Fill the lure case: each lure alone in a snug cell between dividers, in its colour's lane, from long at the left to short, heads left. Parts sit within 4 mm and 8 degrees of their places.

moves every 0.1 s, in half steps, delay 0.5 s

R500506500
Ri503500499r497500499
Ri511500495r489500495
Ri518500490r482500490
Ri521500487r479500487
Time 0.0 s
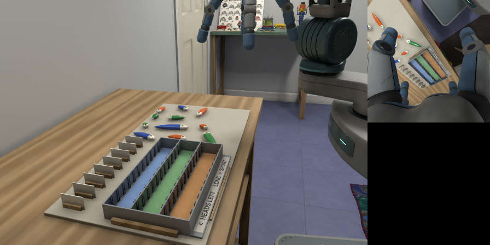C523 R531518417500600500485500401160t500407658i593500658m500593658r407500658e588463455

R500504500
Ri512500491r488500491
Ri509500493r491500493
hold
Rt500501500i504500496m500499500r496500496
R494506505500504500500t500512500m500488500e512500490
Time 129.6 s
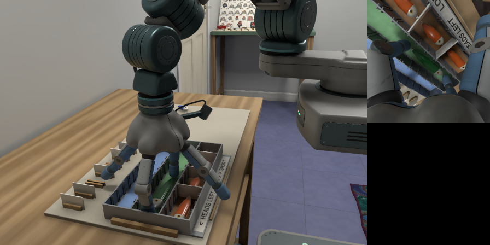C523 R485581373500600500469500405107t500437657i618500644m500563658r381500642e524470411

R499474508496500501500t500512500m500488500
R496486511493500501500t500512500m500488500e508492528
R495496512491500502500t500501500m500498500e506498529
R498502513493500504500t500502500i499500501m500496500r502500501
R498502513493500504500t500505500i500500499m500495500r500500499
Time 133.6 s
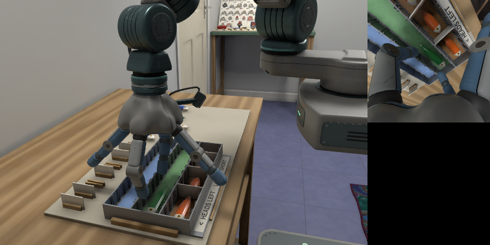C523 R482574371497600491470490405068t500457657i624500638m500544657r376500638e526467417

R505496611504490499500t500505500m500489500
R507502620504488499500t500505500m500494500
R507502623503488497500t500504500m500496500
R508502624504488499500t500501500m500499500
R507502623504490499500t500501500i499500501m500499500r501500501
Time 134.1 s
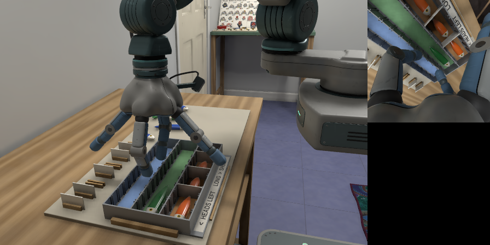C523 R482568380497600491473491404047t500468657i624500638m500534657r376500638e528463423

R507502623504490499500t500501500i499500500
R505504624504490499500i499500501
R505504624504488499500i498500502m500499500r501500501
R507508623504488499500t500501500i501500500r500500499
R508518624504488499500i499500501r501500500e515510558
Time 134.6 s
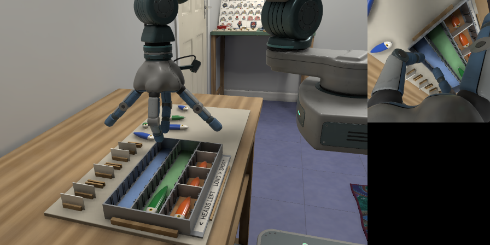C523 R484568412499600494483494402032t500475657i624500638m500526657r376500638e534459441

R507526623504490499500i502500498r499500499
R507532614503490500500t500501500i500500499m500499500r500500501
R506534597504492502500i499500500
R504530570504494502500t500499500i501500499r499500499
R502520546503496500500t500499500r499500499
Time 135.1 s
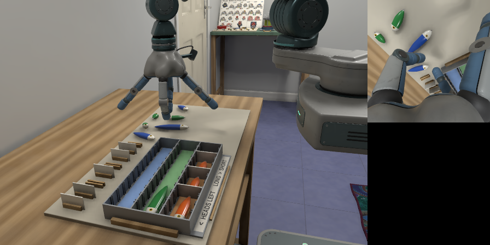C523 R485569445500600497494497400030t500476657i623500639m500525657r377500639e539457456

R500512521
hold
hold
hold
hold
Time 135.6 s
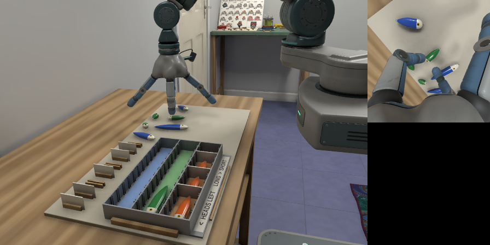C523 R487576470500600499502499400028t500477657i623500639m500524657r377500639e539461469

hold
R500502497
hold
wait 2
R505514490
R510526481500502500500
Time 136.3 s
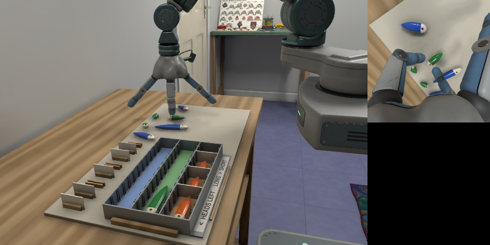C523 R487577472500600500502500400029t500476657i624500638m500524657r376500638e538462470

R509528482
R505520493t500505500m500496500
R500512500
R500508500t500505500m500496500
Rt500505500m500496500
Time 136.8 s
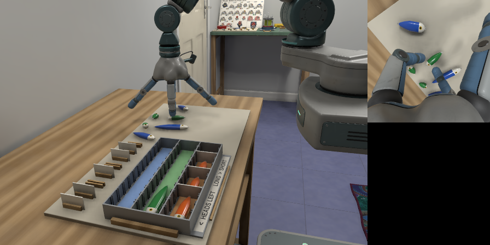C523 R487578471500600500502500400029t500476657i624500638m500524657r376500638e538462469

Rt500505500m500496500
Rt500505500m500496500
Rt500501499m500499499
Rt500501499i497500503m500498499r502500502
Ri496500504r504500503
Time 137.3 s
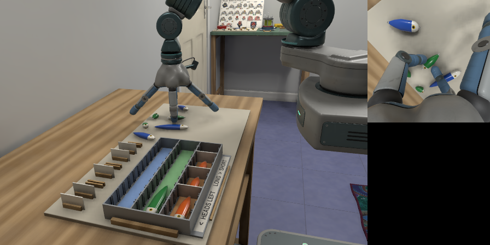C523 R488582469500600500501500400020t500482658i624500638m500520657r376500638e536463468

Ri496500504r504500503
R500496500i499500501r503500503
R500482500
R498470507500498500500
R495466519500492500500
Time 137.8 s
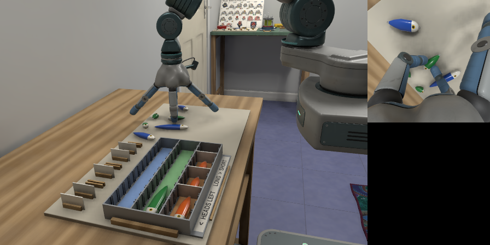C523 R488582469500600500501500400016t500484658i624500638m500519657r376500638e536463468

R491474545500484500500r499500499
R481488574500472500500
R476500596500464500500
R472502610500458500500
R475506607500460500500
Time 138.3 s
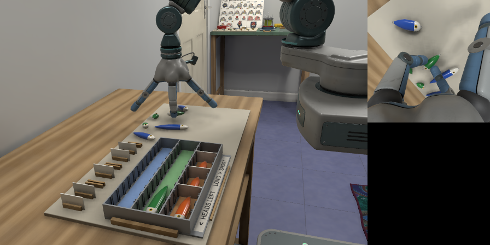C523 R488578470500600500502500400016t500484658i621500641m500519657r381500642e538462468

R479514591500466500500
R485522563501476502500
R490528532501488502500
R496528514501496502500
R497524503
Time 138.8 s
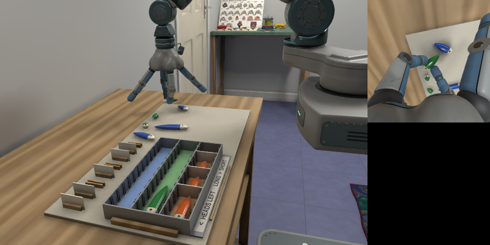C523 R483575489500600500528500404016t500484658i621500641m500519657r380500642e537464478

R500516500
R500510500
R500506500t500501500m500499500
Rt500499500m500499500
Rt500498500m500502500
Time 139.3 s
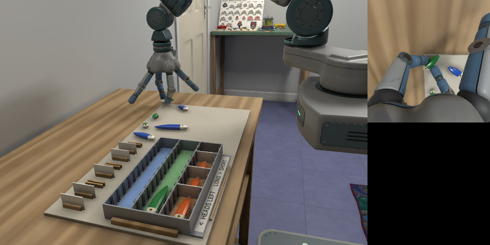C523 R480581504500600499546500411016t500484658i621500641m500519657r380500642e533471486

Rt500496500m500505500
Rt500493500i501500499m500506500r499500499
Ri502500498m500503500r498500498
Rr497500497
Ri502500498
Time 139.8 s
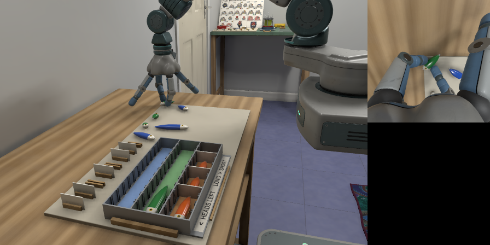C523 R480582504500600500545500411017t500483658i621500641m500519658r380500642e533472486

Rr498500498
hold
hold
R500490500
R500478500
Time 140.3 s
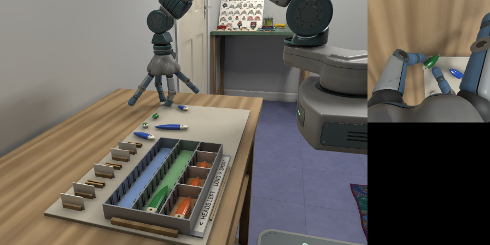C523 R480582504500600500545500411029t500476658i623500639m500524658r377500639e533472486

R500472500500508500500
R501476502500520500500t500495500m500505500
R503486503500538500500t500483500m500517500
R505496503500556500500t500482500m500518500
R505502503499570498500
R504502505500578500500e503500503
R505502506500582500500
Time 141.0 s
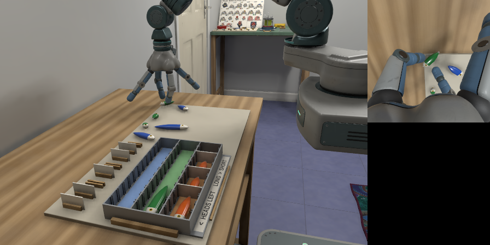C523 R480578504500600500543500410029t500476658i624500638m500524658r376500638e534470485

R505502506500582500500
R504502505500582500500
R504504505500580500500
R505504506499574498500
R505506506499566498500
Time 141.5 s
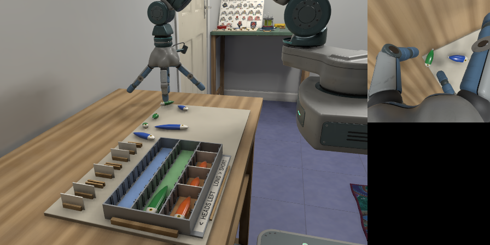C523 R481576505500600500492500400065t500457658i624500638m500542658r376500638e535468485

R503508503500546500500
R503506500500528500500
R501504502500514500500
R500504500500506500500
hold
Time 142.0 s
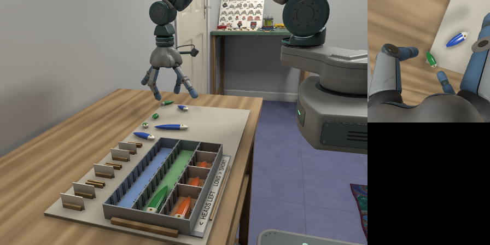C523 R482576506500600500432500427067t500457658i624500638m500543658r376500638e535467485

hold
hold
R494518490
R487532482
R490532485
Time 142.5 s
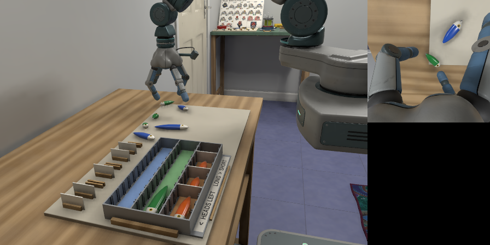C523 R483577507500600500412500452067t500457658i624500638m500543658r376500638e534467485

R496520495t500506500m500494500
R501512502500502500500
R500508500t500506500m500494500
Rt500502499m500497499
Rt500502499i499500501r501500501
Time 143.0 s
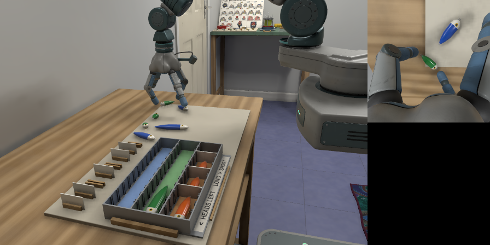C523 R481581505500600500412500452067t500457658i624500638m500543658r376500638e532469485

Ri498500502
Ri497500502
Rt500501500i498500502r501500501
hold
Ri499500501
R500492500
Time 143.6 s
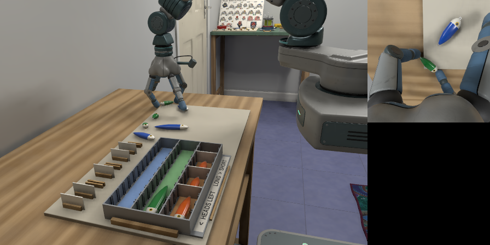C523 R481583504500600500412500453056t500463657i623500639m500537657r377500639e530470485

R500476500i500500499
R505458493500498500500i499500500
R510444481500496500500
R521444456500490500500
R533458425500484500500i501500500
R543476399500480500500
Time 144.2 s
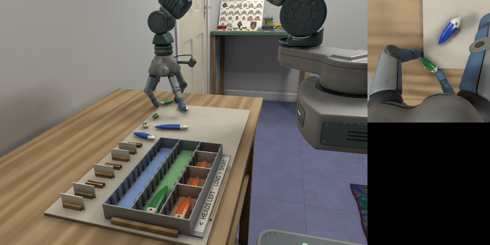C523 R481582504500600500412500453056t500463658i620500642m500537657r378500640e531470485

R543490383499476498500
R541500374499474498500
R537504370499474498500i501500499e527482448
R531502369499476498500e521486451
R525502372499476498500
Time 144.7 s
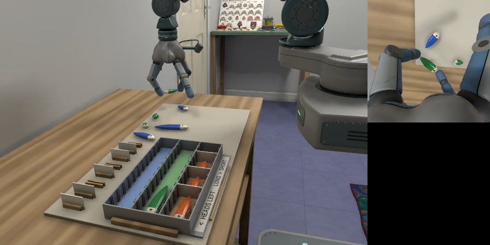C523 R486569492499600500416500445056t500463658i620500641m500537657r378500640e539460478

R517502368499474498500
R510502366499474498500
R504502366500474500500
R499502368500474500500
R490502367499474498500
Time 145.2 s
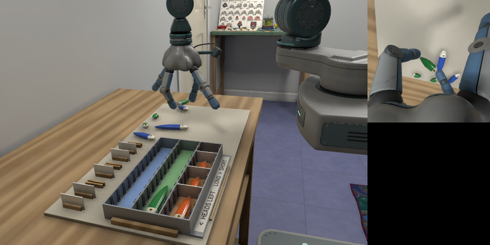C523 R496568459500600500431500428056t500463658i621500641m500537657r378500640e547454464

R484504367499476498500
R480510373498476501500
R475516383498476501500
R477518407498482501500
R483520436498488501500
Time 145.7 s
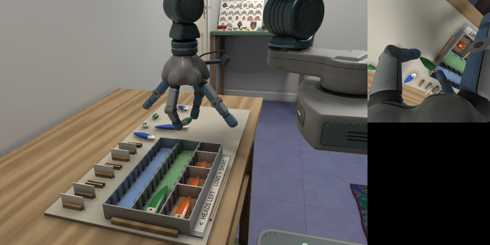C523 R497568424500600501450501414056t500463658i621500641m500537657r378500640e544453448

R490514467498494501500
R495508488
hold
R500502500
hold
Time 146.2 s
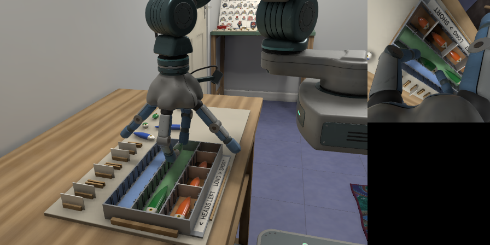C523 R492572394500600501467501405056t500463658i621500641m500537657r378500640e534458429

R500504500t500502500m500497500r501500501
R501514502t500502499i499500500
R501526502i499500501m500497499r502500502
R501534502t500503499i498500502m500496499
R500534500i496500503e489518493
R500526500i498500502r501500501
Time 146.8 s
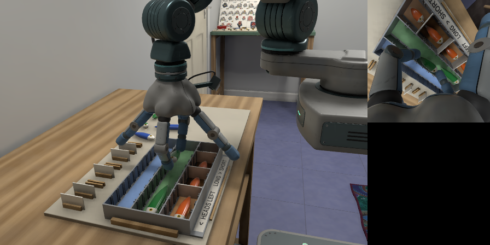C523 R491573391499600500469500405056t500463658i621500641m500537657r378500640e532459425

R498518501
R500512500i498500501
R500508500t500502500i499500501m500497500
Rt500501500m500499500
R500504500t500499500i501500499m500501500
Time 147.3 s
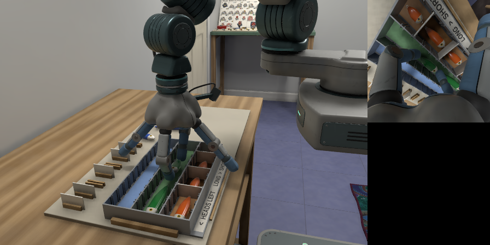C523 R491579391500600500469500405055t500463657i618500643m500537658r380500642e529462423

Rt500497500m500503500
Rt500496500m500504500
Rm500504500
Rt500498500
hold
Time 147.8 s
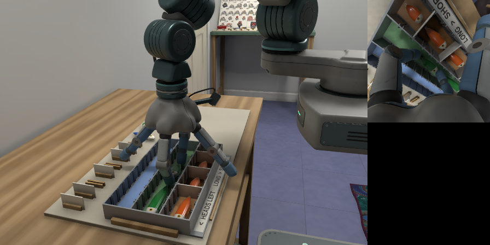C523 R491581391500600500469500405055t500463658i618500644m500538658r380500642e528463423

R500500500
R500488500
R501476502t500506500i506500495m500493500r496500496
R500472506496498501500t500512500m500487500
R498474510488498502500t500512500m500487500
R494486515483500504500t500505500m500494500r498500498
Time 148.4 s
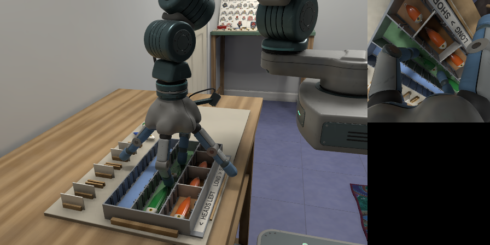C523 R491581391499600500469500405064t500459658i618500643m500542658r380500642e528464423

R494496518480500507500t500503499i499500500m500496498r501500500
R494502515481498505500t500504500i501500499m500495500r499500499
R496502511487498503500t500502499i499500501m500496499r501500501
Ri497500503r503500503
Rt500501500i499500500r501500500
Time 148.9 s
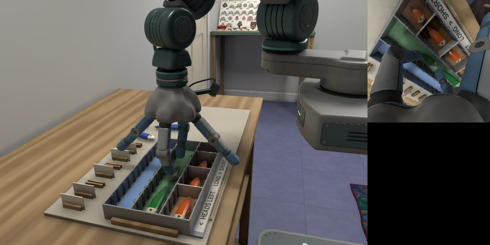C523 R491576392499600498470497405048t500467658i623500639m500534658r377500639e531460427

Rt500502500i499500501m500498499r501500501
Ri499500501r501500501
Rt500499501i502500498m500502501r498500498
R504510499t500501500i501500499m500499500r499500499
R510524497t500501500i499500500r501500500
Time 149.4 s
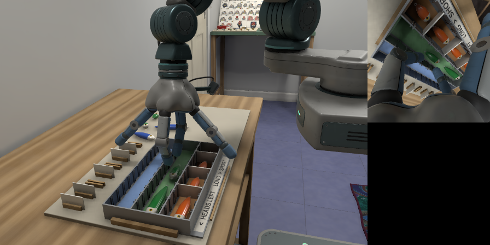C523 R490575395495598483471482406034t500473657i623500639m500526657r377500639e533459435

R512530495500502500500i501500499m500499500r499500499
R507524496t500501500i498500502m500499500r502500502
R502514496i502500499r498500499
R499506490t500499501i502500498m500501501r498500498
R497504487500502500500i502500498r498500498
R497504484
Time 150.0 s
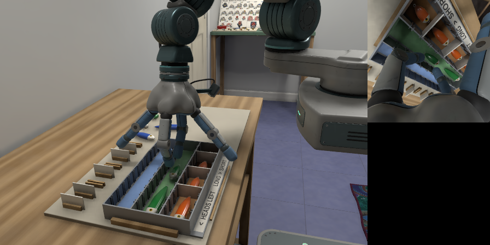C523 R491577394495598483471482406031t500475657i622500640m500525657r378500640e532460434

R498504488500502500500m500501501
R498504491500502500500
R499502493
R500500497t500501499
R502494499
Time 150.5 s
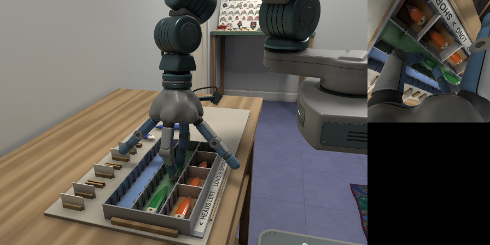C523 R491580392495598483470482406031t500475658i624500638m500525657r376500638e531461432

R500484500
R494478502
R484478506
R481482505t500499501
R488492505
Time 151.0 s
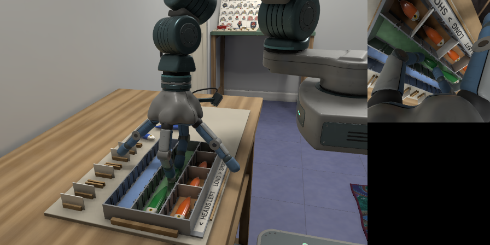C523 R491580390494598483468483407032t500475658i624500638m500526658r376500638e531461430

Rm500499499
hold
hold
R498488504500504500500
R499474514500508500500t500501499
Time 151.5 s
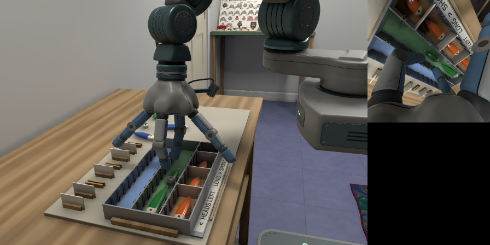C523 R489575391494598483468482407031t500475657i624500638m500526658r376500638e532459433

R495472541502522499500t500502499i499500501m500499500r501500501
R491480570503538497500t500502500i501500500m500498501r499500500
R484490599506556498500t500501500i499500501m500499500r501500501
R484498621506568495500t500501500i498500502r502500502
R482500630506572495500i500500499m500499500r500500499
